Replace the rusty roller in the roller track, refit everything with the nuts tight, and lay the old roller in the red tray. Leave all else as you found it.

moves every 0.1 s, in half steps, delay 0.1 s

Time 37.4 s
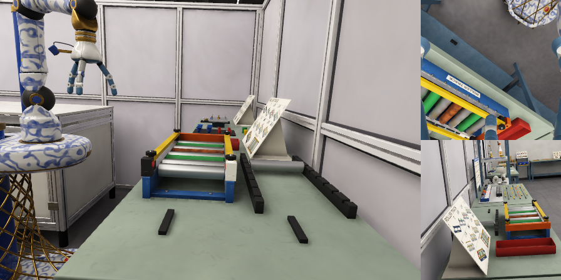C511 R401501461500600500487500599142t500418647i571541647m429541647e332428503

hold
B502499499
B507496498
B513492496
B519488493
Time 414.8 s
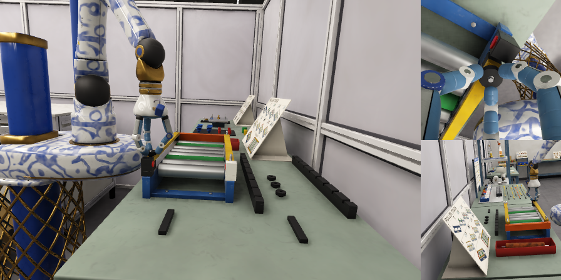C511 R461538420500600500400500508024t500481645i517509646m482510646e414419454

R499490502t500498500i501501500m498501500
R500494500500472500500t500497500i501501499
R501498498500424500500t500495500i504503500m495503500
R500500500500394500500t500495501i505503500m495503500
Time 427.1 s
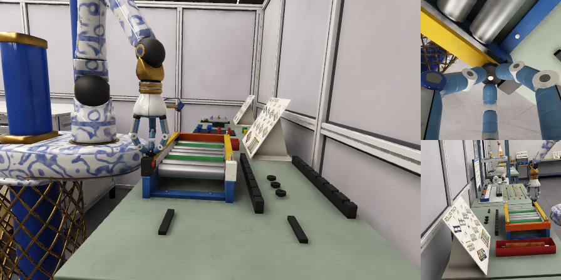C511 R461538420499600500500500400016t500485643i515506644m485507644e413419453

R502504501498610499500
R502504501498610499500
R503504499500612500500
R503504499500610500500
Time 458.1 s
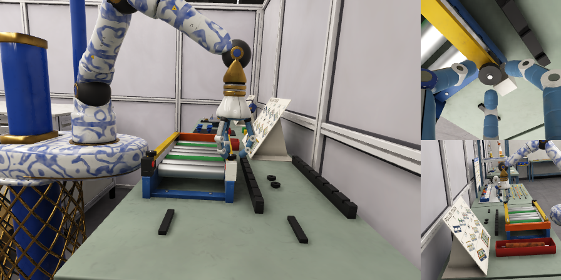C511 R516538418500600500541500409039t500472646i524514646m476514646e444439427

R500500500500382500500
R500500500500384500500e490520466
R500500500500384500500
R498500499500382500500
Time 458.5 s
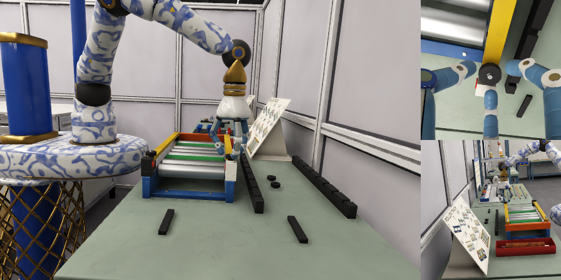C511 R516538418500600500597500475040t500472646i524514646m476514646e441442420

R500500500498384499500e490524466
R500500500498384499500
R500500500500384500500
R499500502500384500500e496528468
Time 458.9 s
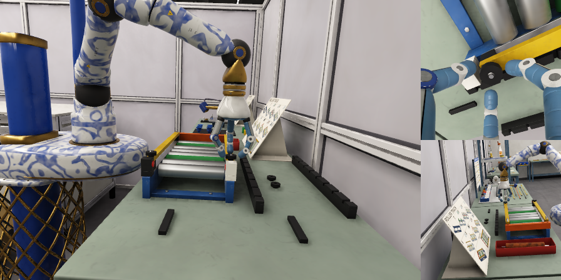C511 R516538418500600500580500560040t500472646i524514646m476514646e439447413

R500500500498384499500
R500502500498384499500
R500502500500384500500e496534473
R500500500500382500500
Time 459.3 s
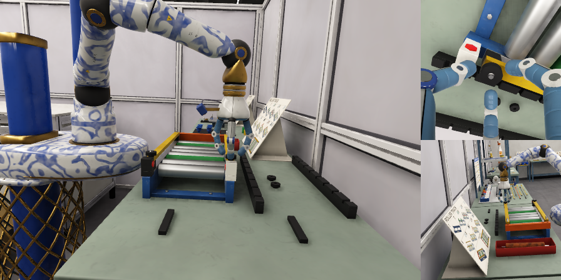C511 R516538418500600500504500600040t500472646i524514646m476514646e438453407

R500502500498382499500e497534475
R500504500498382499500
R500504500498384499500
R500504500498390499500e499532480
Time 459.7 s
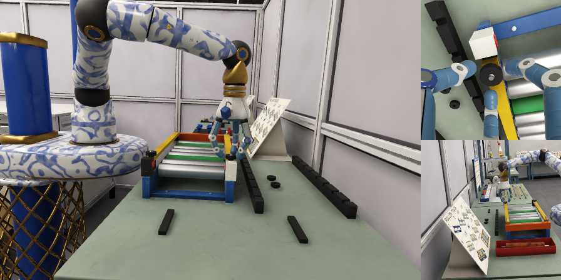C511 R516539418500600500424500565040t500472646i524514646m476514646e438461401

R500502500498432499500
hold
R499500502500498500500
hold
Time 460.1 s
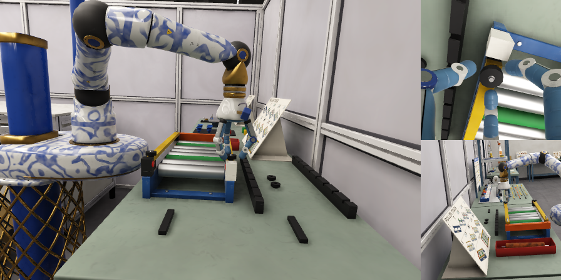C511 R516539418500600500404500529040t500472646i524514646m476514646e438465398

hold
hold
R500502500
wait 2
R500500500
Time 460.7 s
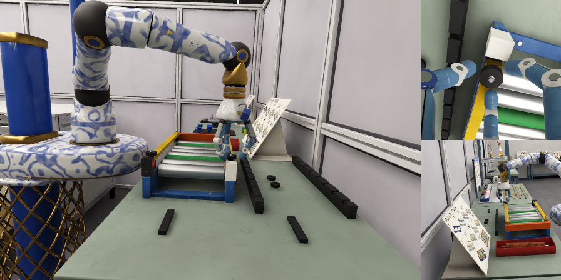C511 R516539418500600500404500530040t500472646i524514646m476514646e438465398

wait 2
R500498500t500504500i496498500m503498500
R500496500500502500500
Ri496498500
R500500500500502500500t500504500i496498500m503498500
R500500500500502500500i496498500m503498500
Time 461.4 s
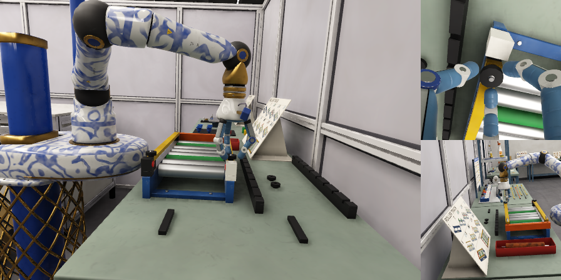C511 R516539418500600500405500530033t500476646i521512646m478513646e438465399

R500500500500510500500t500504500
R500498500502552501500t500499500i499500500m499500500
R499498502502594501500t500503499i494497497m504498498e501476513
R499500502500612500500t500508497i488493494m511494495
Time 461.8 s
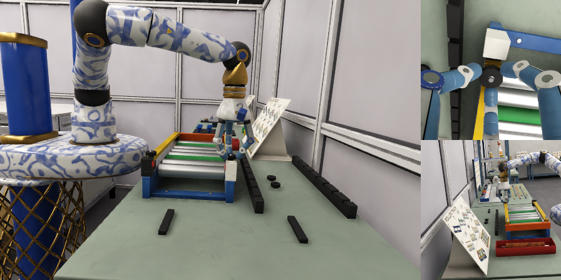C511 R516539418500600500412500547028t500479646i519511647m480511646e438463399

R500500500500618500500t500514494i481489490m518490491e501470520
R500498500502618501500t500514493i481490489m517490491
R500498500502616501500
R500498500502616501500m515491492e503470525
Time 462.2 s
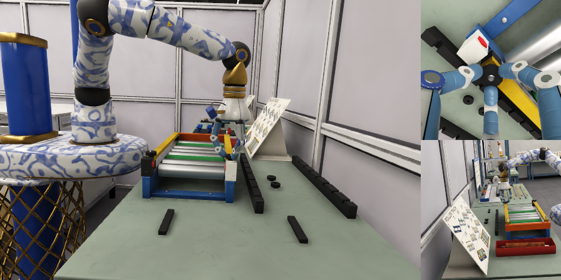C511 R516539418500600500479500598023t500480645i517509646m484509645e438457404

R500498500500616500500m515492492
R500500500500616500500e506474528
R500500500502616501500
R502498501502616501500
